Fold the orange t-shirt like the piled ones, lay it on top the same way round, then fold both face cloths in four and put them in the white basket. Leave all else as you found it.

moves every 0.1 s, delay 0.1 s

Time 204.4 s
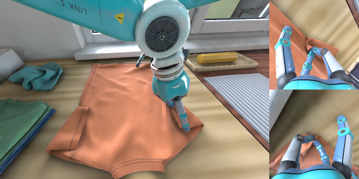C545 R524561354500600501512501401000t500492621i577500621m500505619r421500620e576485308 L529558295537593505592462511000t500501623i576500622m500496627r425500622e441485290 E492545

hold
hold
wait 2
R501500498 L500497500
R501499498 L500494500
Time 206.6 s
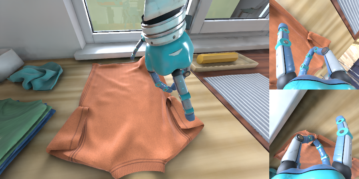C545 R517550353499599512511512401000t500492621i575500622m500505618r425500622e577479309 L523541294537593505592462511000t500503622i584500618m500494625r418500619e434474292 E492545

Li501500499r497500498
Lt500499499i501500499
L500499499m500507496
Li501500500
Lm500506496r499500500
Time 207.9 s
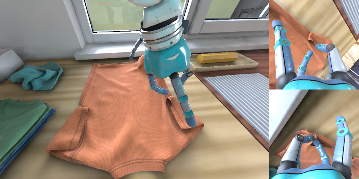C545 R516549353499599513511513401000t500492621i575500622m500505618r425500622e576478309 L524544295537593505592462511017t500515623i592500613m500485624r404500608e434476292 E492545

Rm500470471 L503507501500499500500t500506501i502500498m500494500
L503507500t500504500i502500498
L503507501t500503500i502500498m500496499
L504508501
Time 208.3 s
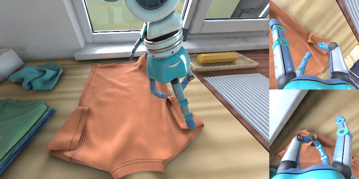C545 R516549353499599513511513401000t500492621i575500622m500505618r425500622e576478309 L525547296537593504592463512029t500522623i593500611m500479624r404500608e436479291 E492545

L504508501
L503508500t500501500i503500497m500498500
L503508500i503500497
L504508501t500502500m500498500
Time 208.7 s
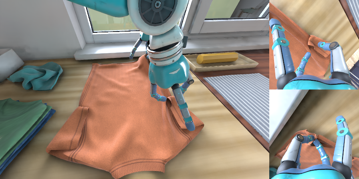C545 R516549353499599513511513401000t500492621i575500622m500505618r425500622e576478309 L527551296537593504592463512033t500523623i594500610m500477623r404500608e438481291 E492545

L505507501i502500498
L505505500
L506504500
L508503500
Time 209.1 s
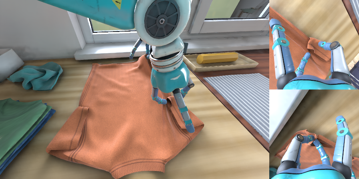C545 R516549353499599513511513401000t500492621i575500622m500505618r425500622e576478309 L528555297537593504592463512036t500525623i594500611m500475623r404500608e440484290 E492545

L509502500i502500498
L509501501
L509501501t500495499m500507498r501500501
L510500500t500497500i503500497m500503500r501500500
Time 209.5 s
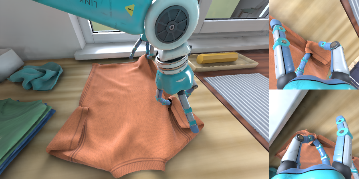C545 R516549353499599513511513401000t500492621i575500622m500505618r425500622e576478309 L532557297537593504592463512037t500525623i593500611m500475623r404500608e444485289 E492545

L509499500t500493498i502500498m500510497r501500501
L507499500t500500501i503500497m500500501r499500499
L505499500t500497499i503500497m500504499r499500499
L504499500t500502501m500496502r498500498
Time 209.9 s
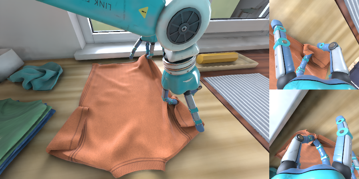C545 R516549353499599513511513401000t500492621i575500622m500505618r425500622e576478309 L536557298537593504592463512024t500519622i592500612m500482621r406500610e447486288 E492545

Lr498500498
Lr497500497
hold
hold
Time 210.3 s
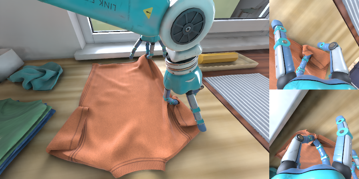C545 R516549353499599513511513401000t500492621i575500622m500505618r425500622e576478309 L537557298537593504592463512030t500521623i592500612m500478623r406500610e449486288 E492545

Lr498500498
Lt500498500i504500496m500504499
L499499499t500493497i503500498m500511495r500500499
Lt500498500i504500496m500503499r498500498
L498500499501501500500t500491496i502500498m500513494r499500499
L498500499t500500502i503500497m500498503r496500497
L498499499t500497499i501500499m500504499
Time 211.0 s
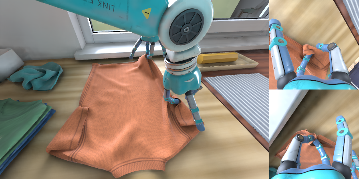C545 R516549353499599513511513401000t500492621i575500622m500505618r425500622e576478309 L536557298537593504592463511017t500516621i594500610m500486620r408500612e448486288 E492545

L498499499t500490495i496500503m500513493r499500499
L498500499t500500501i501500500m500499501r498500498
L498500499t500496498i499500501m500507497r501500501
L498499499t500504504i503500498m500493505r498500498
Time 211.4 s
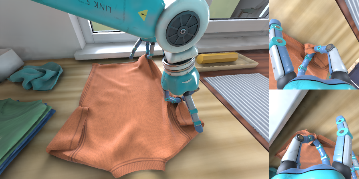C545 R516549353499599513511513401000t500492621i575500622m500505618r425500622e576478309 L535558298537593505592463511002t500509619i594500610m500494618r405500610e447486288 E492545

L498499500t500500503m500497504r499500499
L498499500m500497504
L498500499t500496501m500501502
L498500499t500495500m500504500
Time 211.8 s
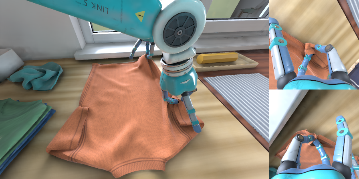C545 R516549353499599513511513401000t500492621i575500622m500505618r425500622e576478309 L534558298537593505592463511009t500511623i597500608m500489623r406500610e446486289 E492545

L498499499t500494500m500505500
Lt500494500m500505500
Lt500494500m500505500
Lt500494499m500508501
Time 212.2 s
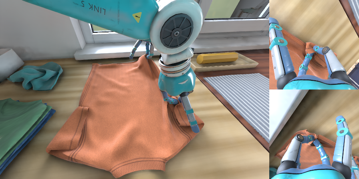C545 R516549353499599513511513401000t500492621i575500622m500505618r425500622e576478309 L534558298537593505592463511000t500506624i597500608m500493624r406500610e446486289 E492545

Lt500494498m500509500
Lt500489494m500518493
Lt500477484i497500502m500533474r501500500
Lt500467472i495500505m500544454r503500503
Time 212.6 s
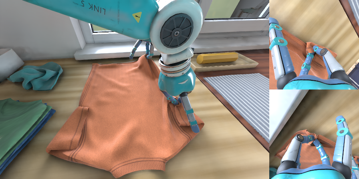C545 R516549353499599513511513401000t500492621i575500622m500505618r425500622e576478309 L534558298537593505592463511000t500505625i597500608m500494627r406500610e446486289 E492545

Lt500466469i495500504m500546448r505500504
Li495500504m500545449r505500504
Li495500504r505500503
Li495500504r504500503
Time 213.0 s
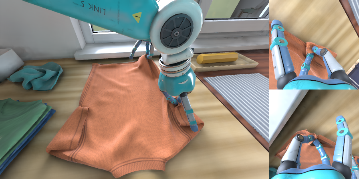C545 R516549353499599513511513401000t500492621i575500622m500505618r425500622e576478309 L534558298537593505592463511000t500502624i591500613m500495626r411500615e446486289 E492545

Li494500504r503500502
Li494500504r504500502
Lr502500501
Li496500502r502500501
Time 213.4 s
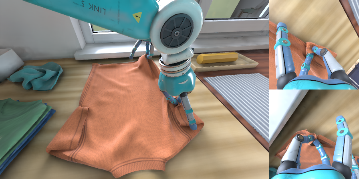C545 R516549353499599513511513401000t500492621i575500622m500505618r425500622e576478309 L534558298537593505592463511000t500502624i585500618m500495626r416500618e446486289 E492545

Lr504500502
L500498499i498500501
L500496499i497500501
L499494499r503500502
L499492499i497500501r503500501
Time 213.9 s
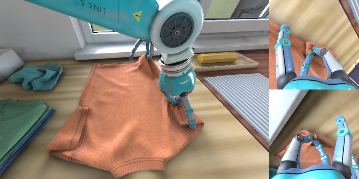C545 R516549353499599513511513401000t500492621i575500622m500505618r425500622e576478309 L534558298537593505592463511000t500502624i580500620m500495626r421500620e446486289 E492545

L498490499i497500501
L497488499r501500500
L496487499r501500500
L496488499
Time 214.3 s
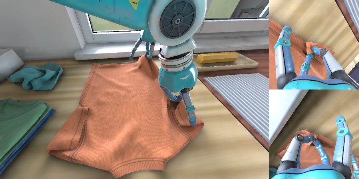C545 R516549353499599513511513401000t500492621i575500622m500505618r425500622e576478309 L533554297537593505592463511000t500502624i576500621m500495627r424500621e444484290 E492545

L496489498
L495489498
L494489498
L493490499
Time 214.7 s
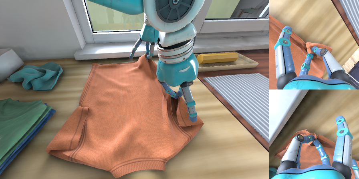C545 R516549353499599513511513401000t500492621i575500622m500505618r425500622e576478309 L531550297537593505592463511000t500502624i576500621m500495627r425500622e442481291 E492545

L492490499
L491491498
L490491498e490491502
L491493498
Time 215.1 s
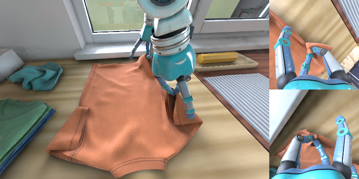C545 R516549353499599513511513401000t500492621i575500622m500505618r425500622e576478309 L527546297537593505592463511000t500502624i576500621m500495627r425500622e438478291 E492545

L492494498
L493495498
L495496499
hold
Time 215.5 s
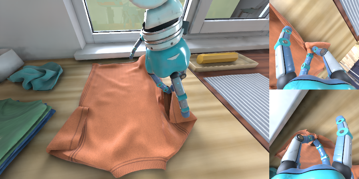C545 R516549353499599513511513401000t500492621i575500622m500505618r425500622e576478309 L524544296537593505592463511000t500502624i576500621m500495627r425500622e434476292 E492545

hold
hold
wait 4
R499498499 L498497499
R498497499501500501500 L496496499
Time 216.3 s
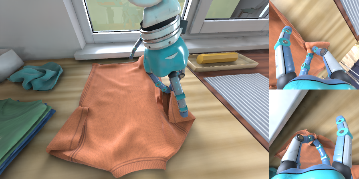C545 R516549353499599513511513401000t500492621i575500622m500505618r425500622e576478309 L523543296537593505592463511000t500502624i576500621m500495626r425500622e434475292 E492545

R497497499 L493495498
R497497499 L491494498
R495497498501500500500 L489494498
R494496498 L488495497
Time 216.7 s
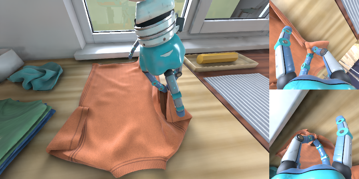C545 R515549353499599514511514402000t500492621i575500622m500505618r425500622e576478309 L520542296537593505592463511000t500502624i576500621m500495626r425500622e431474292 E492545

R494497498501499500500 L487496498
R493497499501499501500 L487496498
R493498498502500501500 L487497498
R493498498 L488499497
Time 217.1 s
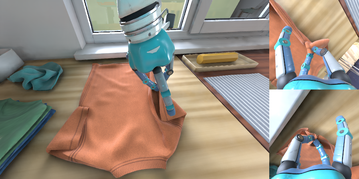C545 R512548352498599515512515402000t500492621i575500622m500505618r425500622e574478310 L515540295537593505592463511000t500502624i576500621m500495626r425500622e425473292 E492545

R493499498501500500500 L488500497
R492500499 L487502497
R492501499501500500500 L487503497
R492501498 L488504497
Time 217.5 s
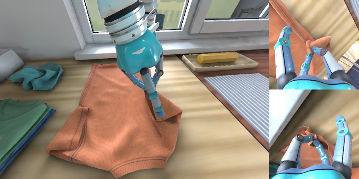C545 R509548352498599516512517402000t500492621i575500622m500505618r425500622e572478310 L509541295537593505592463511000t500502624i576500621m500495626r425500622e420473291 E492545

R492501498501500500500 L488505497
R492502499502500500500 L488506498
R492503499 L489507497
R492503498 L489507497
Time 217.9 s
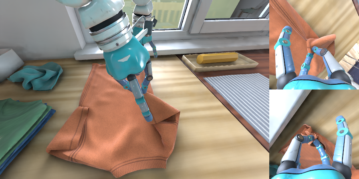C545 R505549352498598518512518402000t500492621i575500622m500504618r425500622e569479310 L504544294537593505592463511000t500502624i576500621m500495626r425500622e415474290 E492545

R493503498501500501500 L489507497
R493503499 L490507497
R493504499501500500500 L491507498
R493504499 L491508498
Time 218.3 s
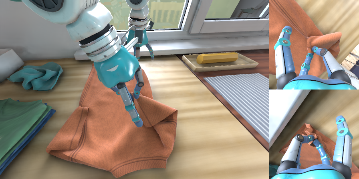C545 R502551352497598519512520403000t500492621i575500622m500504618r425500622e566481309 L499547293537593505592463511000t500502624i576500621m500495626r425500622e411476289 E492545

R494505499501500500500 L491509497
R494506499 L492509498
R495506499 L493508498
R496505499 L493507498
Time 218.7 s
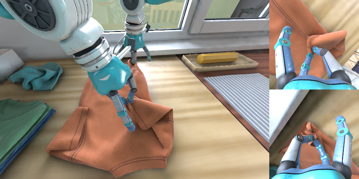C545 R499554352497598520512520403000t500492621i575500622m500504618r425500622e562483309 L496552293537593505592463511000t500502624i576500621m500495626r425500622e408479288 E492545

R497503499 L495505498e497501499
R497502499501500500500 L497504499e498499500
hold
hold
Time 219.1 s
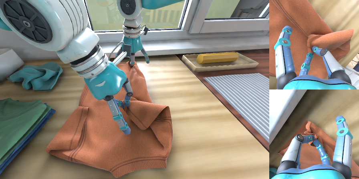C545 R497556352497598521512521403000t500492621i575500622m500504618r425500622e561484308 L493554292537593505592463511000t500502624i576500621m500495626r425500622e406479287 E492545

hold
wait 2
R500499500497500500500 L500500499
R499500501494500499500 L501501499
R499501501492500499500 L501502499
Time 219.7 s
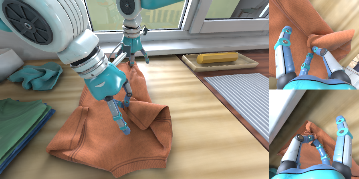C545 R497557352498598518512518402000t500492621i575500622m500504618r425500622e560484308 L493555292537593505592463511000t500502624i576500621m500495626r425500622e406479287 E492545

R499501501492500499500 L500502499500500499500
R499501501493500499500 L501501499
R499501501494500499500 L501501499500500500500
R500500500496500499500
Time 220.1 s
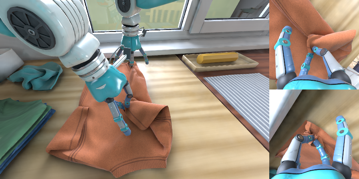C545 R497558352499600506512506401000t500492621i575500622m500505618r425500622e554486307 L494556292538593505592462511000t500502624i576500621m500495626r425500622e406480287 E492545

R500499499
hold
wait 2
R500499500
hold
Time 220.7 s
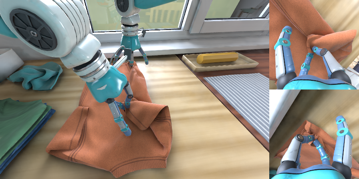C545 R497558352500600504512504401000t500492621i575500622m500505618r425500622e552486306 L494556292537593505592462511000t500502624i576500621m500495626r425500622e406481287 E492545

R500500499
hold
R500499499t500519486i506500497m500477481r494500497
R500497500t500505497i513500493m500495497r488500494
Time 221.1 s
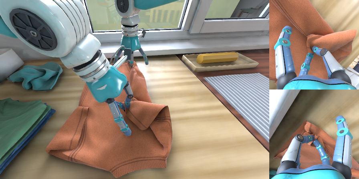C545 R497558352500600504512504401000t500492621i575500622m500505618r425500622e551486306 L494556292537593505592462511000t500502624i576500621m500495626r425500622e406481287 E492545

Rt500494502i516500490m500509504r481500487
Rt500492503i514500490m500512505
Rt500492503i510500492m500513505
Rt500494501m500510503r495500495
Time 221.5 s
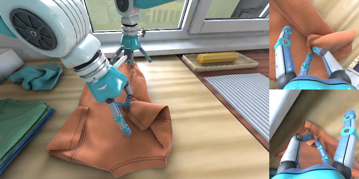C545 R497558352500600504512504401013t500486623i592500612m500512622r409500613e551486306 L494556292537593505592462511000t500502624i576500621m500495626r425500622e406481287 E492545

R500499499t500496500m500508501
Rm500506500r495500496
R500500499
Rt500497500m500506500r498500498
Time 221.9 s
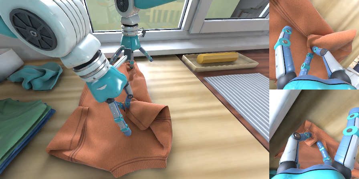C545 R497558352500600504512504401026t500481623i596500609m500521623r407500611e551486306 L494556292537593505592462511000t500502624i576500621m500495626r425500622e406481287 E492545

R501500499r498500498
Rt500495500m500507500r498500498
Rt500496500m500506500
R500499499
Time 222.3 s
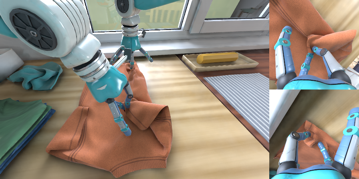C545 R497559352500600504512504401034t500478623i596500609m500525623r406500611e551487306 L494556292537593505592462511000t500502624i576500621m500495626r425500622e406481287 E492545

Rr497500497
R500500499t500496500m500505500
hold
Rt500493500m500507501r497500497
Rt500494500m500507501
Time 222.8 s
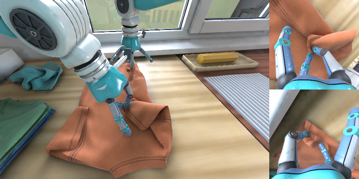C545 R497559352500600504512504401041t500474623i596500609m500529622r406500610e551487306 L494556292537593505592462511000t500502624i576500621m500495626r425500622e406481287 E492545

Rt500493500m500509501
Rt500496500m500508501
R500500499t500498500
hold
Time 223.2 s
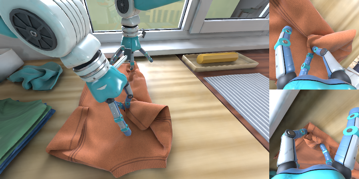C545 R497559352500600504512504401055t500466623i596500609m500535623r406500610e551487306 L494556292537593505592462511000t500502624i576500621m500495626r425500622e406481287 E492545

hold
R500499499
Rm500502501
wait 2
Rm500501500 L498498499t500470474i502500500m500543456r498500499
L497498499t500481486i510500495m500530476r490500495
L495498499t500504497i512500493m500503493r487500493
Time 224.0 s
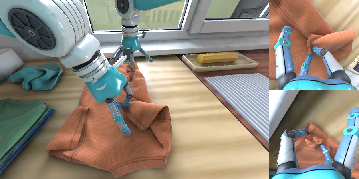C545 R497559352500600504512504401056t500466623i596500609m500536623r406500610e551487306 L493556292537593505592462511000t500502624i577500621m500494627r424500621e406481287 E492545

Rm500500501 L495498499t500514499i513500491m500487497r483500489
L497498499t500517499i512500491m500487496r487500491
Lt500515500i509500493m500487498
Rm500500501 Lt500505500m500494500
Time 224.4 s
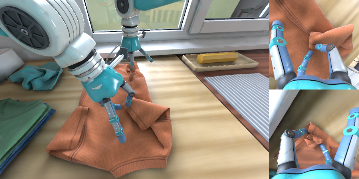C545 R497559352500600504512504401055t500466623i596500609m500535623r406500610e551487306 L492556292537593505592462511018t500516622i592500612m500485622r406500610e404480287 E492545

Rm500499500 Lt500500501m500499501
Lt500498501
hold
hold
hold
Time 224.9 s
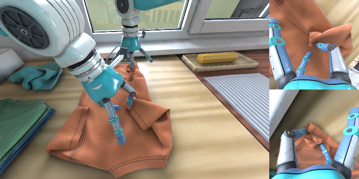C545 R497559352500600503512504401055t500466623i596500609m500534623r406500610e551487306 L492556292537593505592462511023t500518623i596500609m500482623r404500609e405480287 E492545

Rm500499500
hold
R500497500 L497498499
R500494500t500499500m500500501 L493498498t500501500m500499500
R500490500m500501500 L489497498
R500486500t500499500 L487496498t500502500m500498500
R501484499t500499500 L486495497
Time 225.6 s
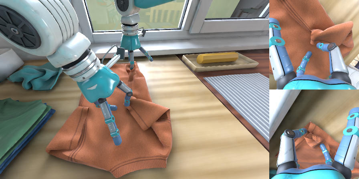C545 R497557352500600504512504401055t500465623i596500609m500534624r406500610e552486306 L489555292537593505592462511024t500519623i596500609m500482623r404500609e402479286 E492545

R501483499499501500500m500501500 L487494497t500502500m500498500
R501483498499504500500 L489492498500500502500
R503483498500506500500 L491491498t500502500m500497500
R506484497500507500500 L492490498499500503500m500498500
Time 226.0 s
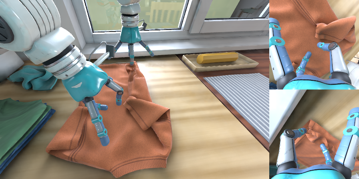C545 R497551352500600503509503400057t500465623i596500609m500535623r406500610e554483307 L483553291536593505592463511028t500521623i596500609m500480623r404500609e397477284 E492545

R507484495499507500500 L492490498499500503500t500502500m500497500
R510485493499507500500 L494489498500500503500
R512485493499507500500 L494488497500500503500t500502500m500498500
R514486492499507500500 L495486496499500502500
